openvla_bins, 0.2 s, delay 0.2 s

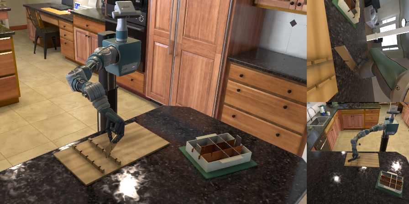R -169 162 1331, -11 99 -6, 99 11 -10, 0, tips 16 39 124, 24 54 125, 7 52 125, -10 42 57, -22 42 52. Base. Camera 1804, 6 -90 -43

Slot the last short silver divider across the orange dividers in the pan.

128 128 128 128 128 128 0 128 128 128 128 128 128 128 128 128 128 128 128 128 128 128 131 118 153
